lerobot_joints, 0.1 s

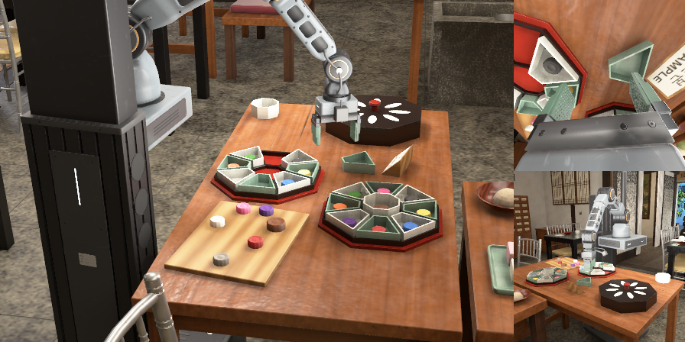R joints 71 54 89 -1 38 77, 222 -480 92, -1 0 -100, 54 -84 -1, 90. Torso joints 545. Base. Camera -1519 -919 834, 85 32 -42, 34 -94 -2
{"j1.pos": 71.2, "j2.pos": 53.9, "j3.pos": 88.5, "j4.pos": -0.6, "j5.pos": 37.9, "j6.pos": 76.7, "grip.pos": 95, "t1.pos": 545.3, "forward.pos": 0.0, "left.pos": 0.0, "turn_left.pos": 0.0}

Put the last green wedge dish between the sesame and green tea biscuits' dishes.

{"j1.pos": 69.6, "j2.pos": 60.9, "j3.pos": 75.4, "j4.pos": -0.7, "j5.pos": 43.5, "j6.pos": 81.4, "grip.pos": 95, "t1.pos": 545.3, "forward.pos": 0.0, "left.pos": 0.0, "turn_left.pos": 0.0}
